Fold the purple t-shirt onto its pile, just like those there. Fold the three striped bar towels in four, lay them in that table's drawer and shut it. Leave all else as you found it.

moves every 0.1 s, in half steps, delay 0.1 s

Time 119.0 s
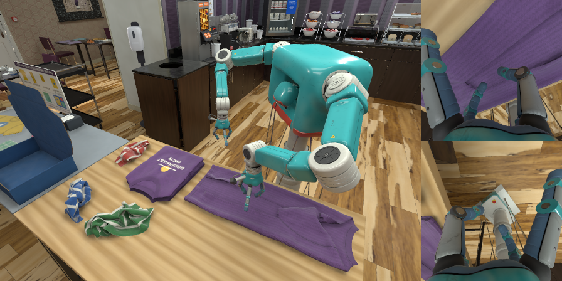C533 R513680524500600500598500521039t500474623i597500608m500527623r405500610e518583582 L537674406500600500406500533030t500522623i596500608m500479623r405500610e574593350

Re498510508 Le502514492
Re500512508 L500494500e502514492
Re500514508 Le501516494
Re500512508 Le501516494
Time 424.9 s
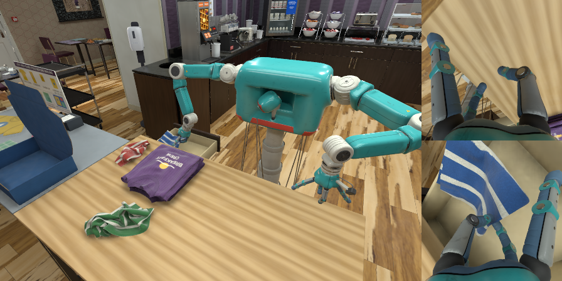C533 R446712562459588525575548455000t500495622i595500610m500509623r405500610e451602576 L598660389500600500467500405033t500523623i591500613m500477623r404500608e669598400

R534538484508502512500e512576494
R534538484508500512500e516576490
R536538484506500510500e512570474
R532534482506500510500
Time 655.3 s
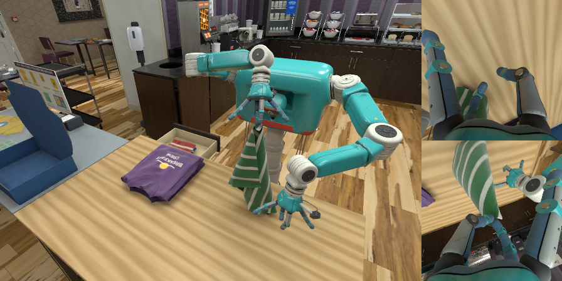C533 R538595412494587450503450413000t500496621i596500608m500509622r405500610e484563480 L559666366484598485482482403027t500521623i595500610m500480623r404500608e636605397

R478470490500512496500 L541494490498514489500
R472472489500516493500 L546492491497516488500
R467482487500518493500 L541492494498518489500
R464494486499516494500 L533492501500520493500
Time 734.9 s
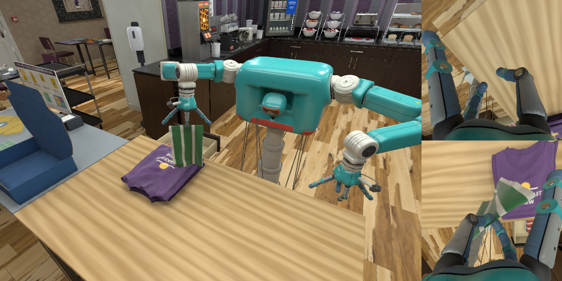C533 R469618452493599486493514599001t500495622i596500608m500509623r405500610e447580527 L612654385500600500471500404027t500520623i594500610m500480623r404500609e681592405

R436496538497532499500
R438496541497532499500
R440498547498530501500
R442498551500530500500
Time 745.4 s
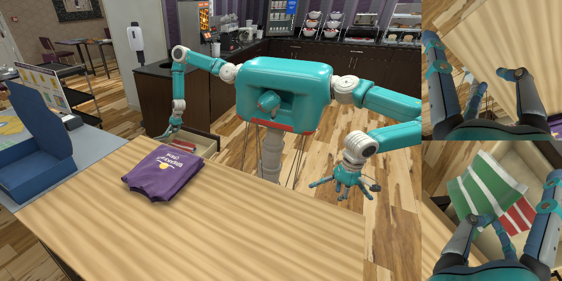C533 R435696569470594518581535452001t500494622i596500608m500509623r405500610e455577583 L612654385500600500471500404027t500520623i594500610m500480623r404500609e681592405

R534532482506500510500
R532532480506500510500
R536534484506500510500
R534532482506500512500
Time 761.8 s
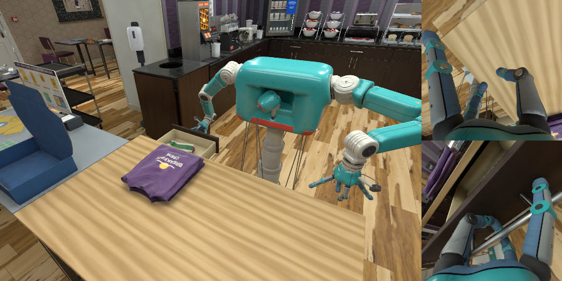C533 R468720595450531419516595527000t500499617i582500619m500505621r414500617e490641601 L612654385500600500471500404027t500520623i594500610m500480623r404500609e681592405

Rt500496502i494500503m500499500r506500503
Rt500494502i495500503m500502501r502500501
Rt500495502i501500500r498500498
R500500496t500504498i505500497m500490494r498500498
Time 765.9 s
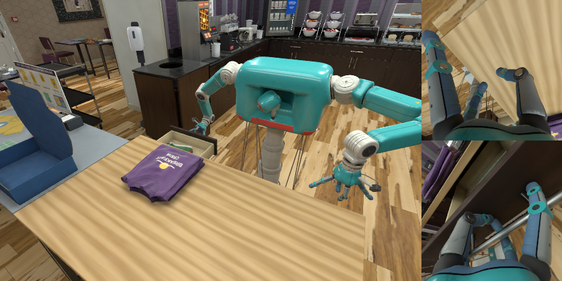C533 R465720589451532419516595528000t500495618i576500622m500508621r422500621e485639600 L612654385500600500471500404027t500520623i594500610m500480623r404500609e681592405

Rt500513492i506500497m500476482r496500498
Rt500516488i501500500m500474477r501500500
R498498494t500510493i494500503m500482486r506500503
R492498486t500503498i494500503m500491494
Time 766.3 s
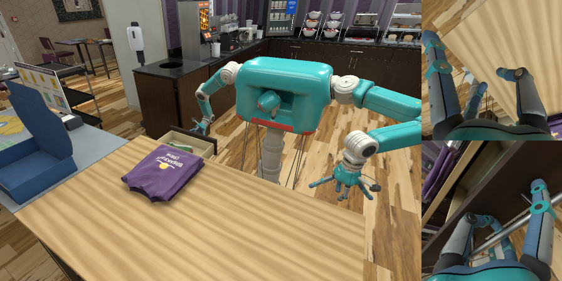C533 R465720589451532419516595528000t500498617i581500619m500505620r419500619e485638600 L612654385500600500471500404027t500520623i594500610m500480623r404500609e681592405

R484498474t500496502i494500503m500501501r506500503
R474498458t500502499m500492495
R467498448t500511493i499500500m500480485r503500501
R467498446t500515490i499500500m500474479
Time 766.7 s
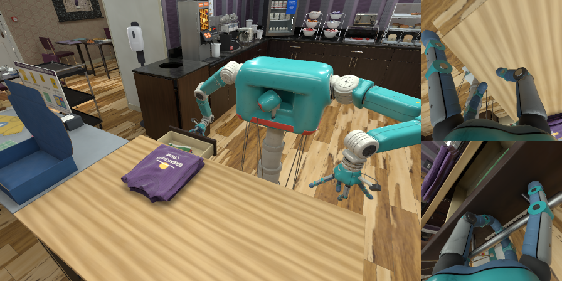C533 R463720585451533419517594528000t500497617i578500621m500506620r420500620e481637598 L612654386500600500471500404027t500520623i594500610m500480623r404500609e681592405

R467498448t500515490i498500501r504500502
R467498448t500515490m500473479
R467498448
R467498446t500515490i497500501r505500502
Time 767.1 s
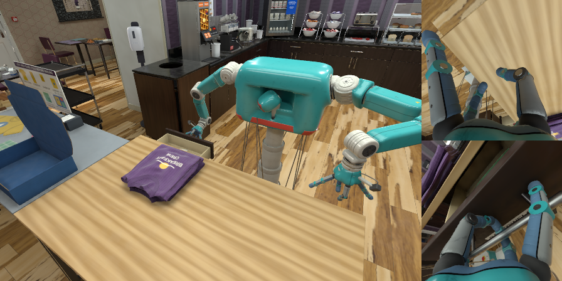C533 R458720577451533419517594529000t500499618i578500621m500505620r420500619e476634595 L612654386500600500471500404027t500520623i594500610m500480623r404500609e681592405

R467498446496500502500
R467498446t500516489m500472478r504500502
R467500448i498500501
R467500448
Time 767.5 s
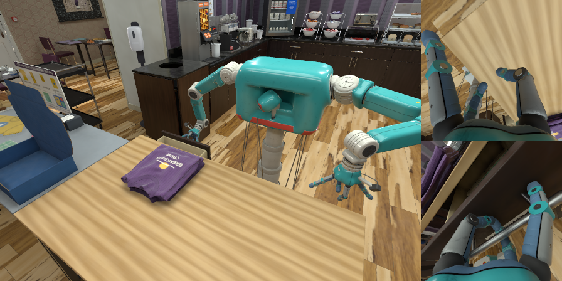C533 R452720568451532419516595528000t500499619i577500621m500506620r422500620e472633592 L612654386500600500471500404027t500520623i594500610m500480623r404500609e681592405

R467498448m500471477
R467498448t500516488
R465500448
R465500446
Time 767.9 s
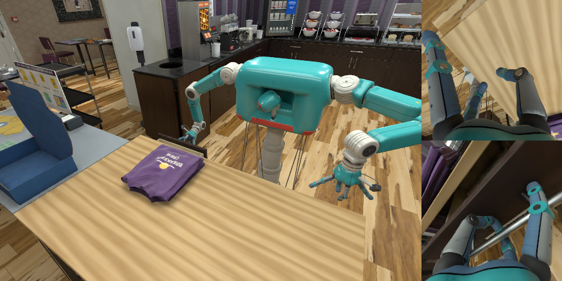C533 R447720560451532419516595528000t500499619i577500621m500505621r422500620e469632589 L612654386500600500471500404027t500520623i594500610m500480623r404500609e681592405

R465498448e482500472
R467498448
R467498450m500471476
R469498452
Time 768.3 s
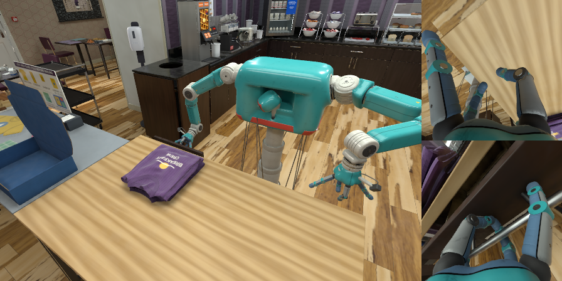C533 R442720551451532419516595528000t500499619i576500621m500505621r422500621e466631584 L612654386500600500471500404027t500520623i594500610m500480623r404500609e681592405

R474498460
R478498466
R482498474
hold
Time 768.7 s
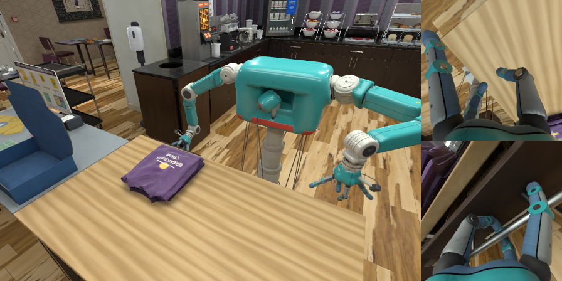C533 R439720545451532419516595528000t500499619i576500621m500505621r422500621e464631582 L612654386500600500471500404027t500520623i594500610m500480623r404500609e681592405

hold
hold
R490498486
R488498484496502502500
R486498480
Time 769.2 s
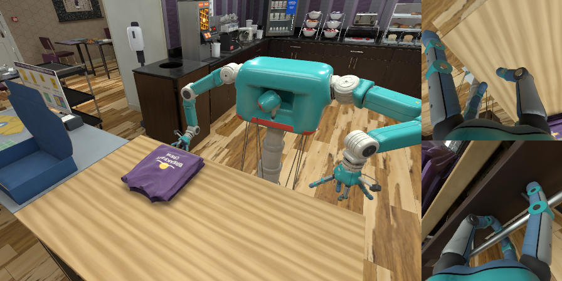C533 R438720545451532419516595528000t500499619i576500621m500505621r422500621e464631582 L612654386500600500471500404027t500520623i594500610m500480623r404500609e681592405

R484498478
R484498478
R484498480
R486498480
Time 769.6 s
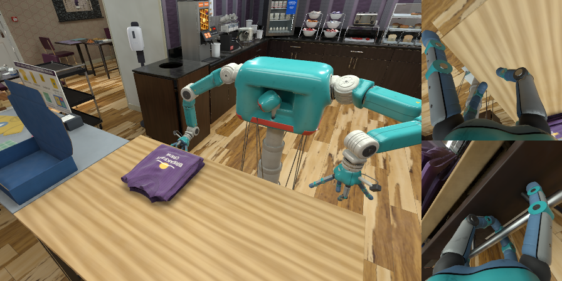C533 R437720542451531419516595527000t500499619i576500621m500505621r422500621e464631581 L612654386500600500471500404027t500520623i594500610m500480623r404500609e681592405

R486498480
R484498480
R484498480
R484498480
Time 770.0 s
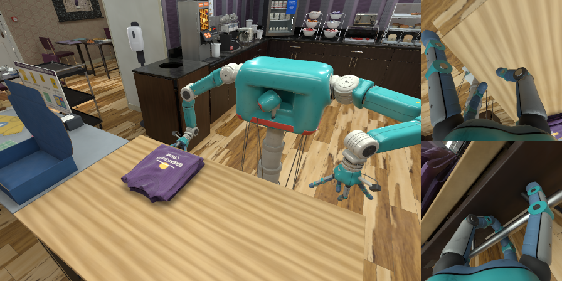C533 R436720540451531419516595527000t500499619i576500621m500505621r422500621e463631580 L612654386500600500471500404027t500520623i594500610m500480623r404500609e681592405

R484498480
R484498480
R484498480
R484498480
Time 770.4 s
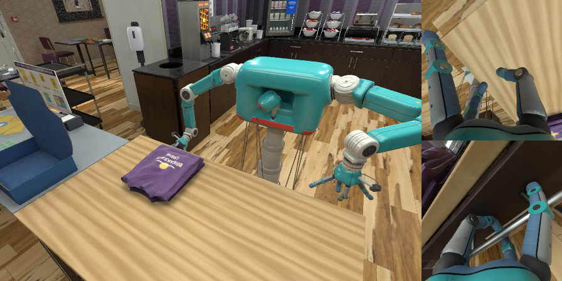C533 R435720539451531419516595527000t500499619i576500621m500505621r422500621e463631580 L612654386500600500471500404027t500520623i594500610m500480623r404500609e681592405

R486498482
R488498484
R488498486
R488498484
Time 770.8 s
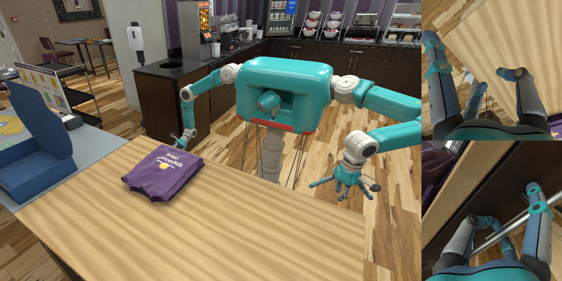C533 R433721536451531419516595527000t500499619i576500622m500506621r422500621e463631579 L612654385500600500471500404027t500520623i594500610m500480623r404500609e681592405

R488498484
hold
R498500498500500500500
Rm500472476
R498500498t500515488
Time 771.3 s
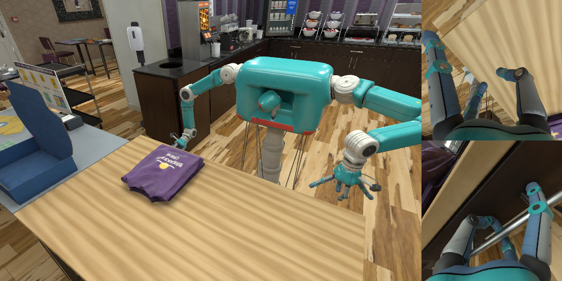C533 R433721536451532419516595527000t500499619i576500622m500506621r422500621e462631579 L612654385500600500471500404027t500520623i594500610m500480623r404500609e681592405

Rt500514488m500473476
Rt500513488
Rm500474476
Rt500508491i502500499m500479481r499500500
R500500500t500491499i507500496m500498494r496500498
R500500502t500478503i512500493m500520502r488500493
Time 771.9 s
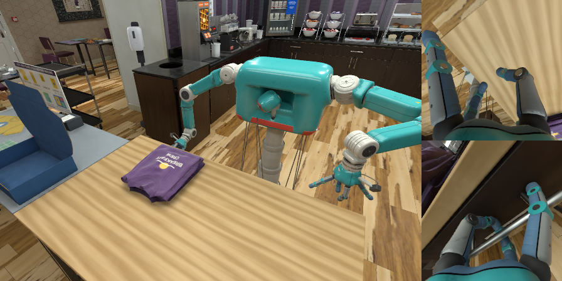C533 R433721536451532419516595527000t500498617i576500621m500505620r421500620e462631579 L612654385500600500471500404027t500520623i594500610m500480623r404500609e681592405

R502500504t500475504i513500492m500527505
Rt500476506i513500492m500524506r489500493
R504500504498500500500t500479507i512500492m500512503r491500493
R502500504t500481508i509500493m500503501r491500492
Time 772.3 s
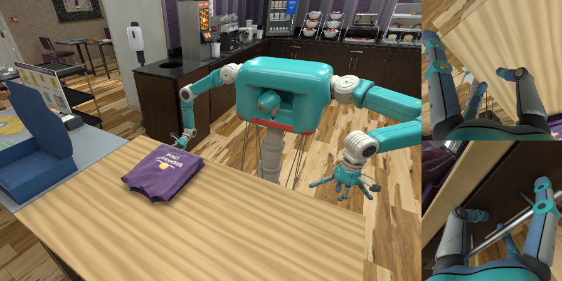C533 R433721537451532419516595527033t500482617i589500614m500528624r411500614e463631579 L612654385500600500471500404027t500520623i594500610m500480623r404500609e681592405

R502500502t500482508i508500493r491500492
R502500502t500481507i508500493m500499499r491500492
Rt500480507i508500492m500498499r491500492
R498502498t500480506i508500492r492500492
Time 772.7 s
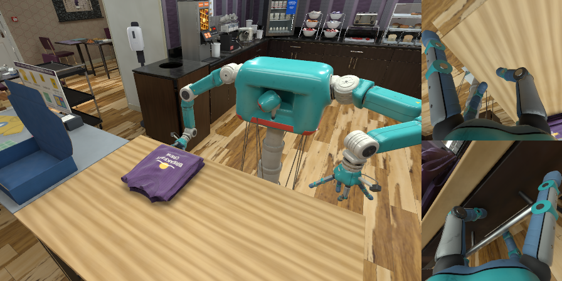C533 R434720538451531419516595527037t500478621i595500609m500529624r403500608e463631580 L612654385500600500471500404027t500520623i594500610m500480623r404500609e681592405

Ri509500490r494500493
Rr502500502
Rm500499500r505500505
Rt500484504i503500497 Lt500502500m500499500
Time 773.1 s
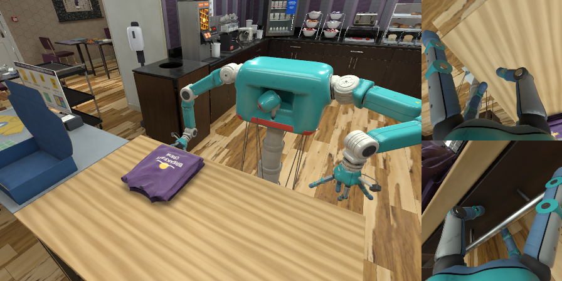C533 R434721539451532419515595528041t500473623i602500603m500528623r400500605e463632580 L612654386500600500471500404027t500520623i594500610m500480623r404500609e681592405

R498492496t500476502i501500498m500508500 L502498500t500510500m500490500
R502492502496502500500t500465499i501500499m500517500r502500502 L502498504t500518500m500482500
R506490512t500457494i495500505m500524500r502500502 L504496510t500524500m500476500
R512488520t500454489i495500505m500527500r500500499 L508496514t500526500m500473500
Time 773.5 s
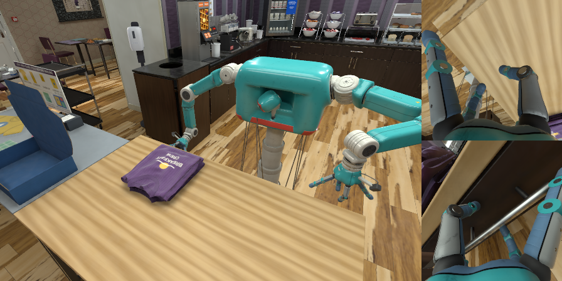C533 R435721540451531419516595526071t500453625i602500602m500538624r404500609e464632581 L612654386500600500471500404051t500533623i594500610m500469623r404500609e682591406

R516488530t500460486i495500505m500528499r499500499 L510494516t500527500m500472500
R520488536500502498500t500488498m500522499 L510494518t500526500m500471500
R522488534t500508506m500514499r497500497 L510492520t500517500
R520486534502500498500t500515509r498500498 L512492522m500489499
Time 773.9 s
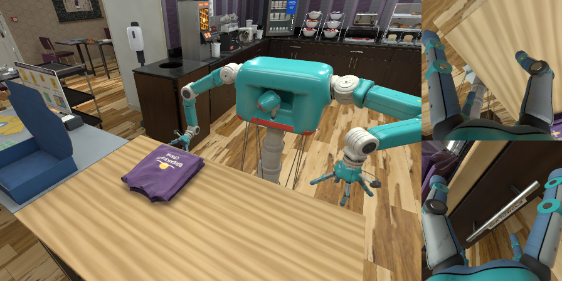C533 R438719545450530419517595525126t500411614i597500607m500566624r405500610e464630584 L614653389500600500471500404111t500563624i595500610m500438624r404500609e684590407

R518482532t500510505r498500498 L514492522t500505499
R520482532504500498500t500505502 L514494524
R520480530504500498500 L512494524t500501500
R516478530506500496500 L510494520
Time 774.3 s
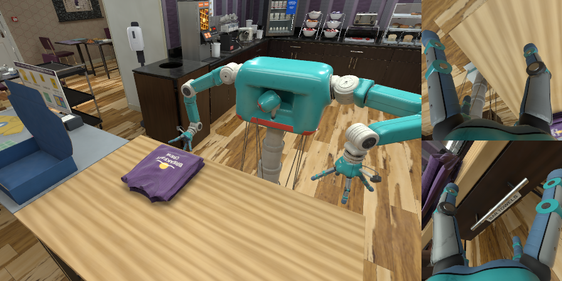C533 R443715553450533420518594527126t500427623i597500608m500573623r405500610e464625588 L617652395500600500471500404126t500574623i595500610m500428623r404500609e687588409

R514476528506498496500 L510494518t500499500
R514474526506498496500 L512494518
R516472524508500496500 L510494520
R514468524508500496500 L510494520
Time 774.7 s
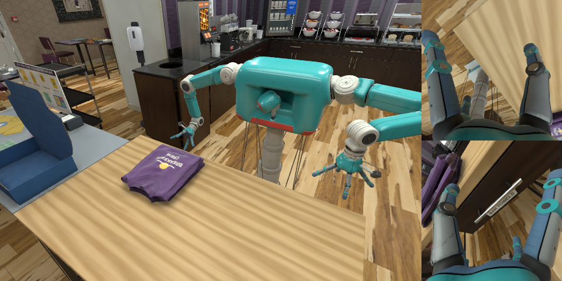C533 R447710559452538421521592532126t500427623i597500608m500573623r405500610e463618591 L619651399500600500471500404126t500573623i595500610m500428623r404500609e690586411

R512468522508500496500 L510494518
R512470518506500496500 L508494514
R510474514504500496500 L506496512
R506480510504500496500 L504498508
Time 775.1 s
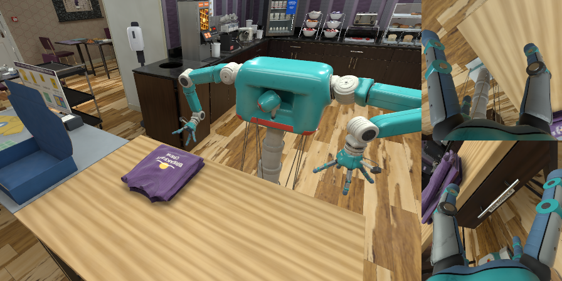C533 R449704563453544424524590537126t500427623i597500608m500573623r405500610e461610592 L621650402500600500471500404126t500573623i595500610m500428623r404500609e692585413

R504488506 L502498504
L502496502
R500496502
hold
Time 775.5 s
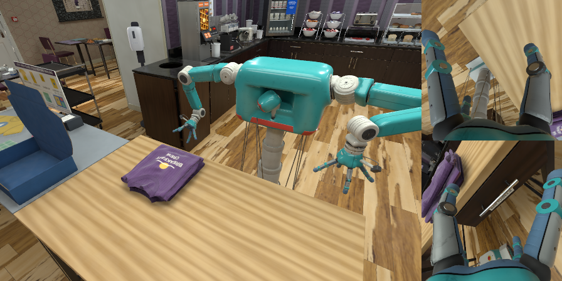C533 R450702564453546424525589538126t500427623i597500608m500573623r405500610e461608593 L621650403500600500471500404126t500573623i595500610m500428623r404500609e692585413

R500498500
hold
hold
R500500498 L498500500
hold
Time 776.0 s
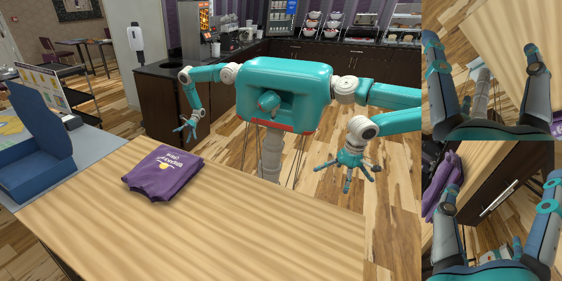C533 R450702564453546424525589538126t500427623i597500608m500573623r405500610e461608593 L621650403500600500471500404126t500573623i595500610m500428623r404500609e692585413

L500498500
hold
hold
hold
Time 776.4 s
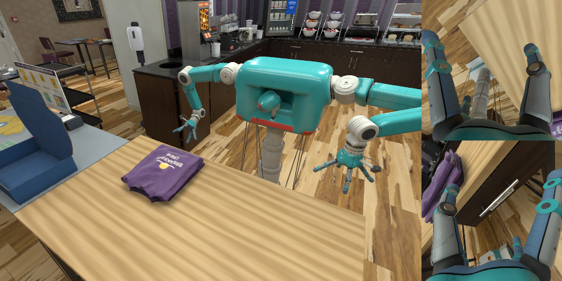C533 R450703564453546424525589538126t500427623i597500608m500573623r405500610e461608593 L621650403500600500471500404126t500573623i595500610m500428623r404500609e692585413

hold
hold
hold
hold
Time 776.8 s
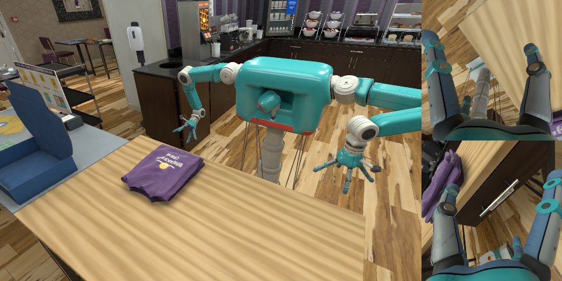C533 R450703564453546424525589538126t500427623i597500608m500573623r405500610e461608593 L621650403500600500471500404126t500573623i595500610m500428623r404500609e692585413

done
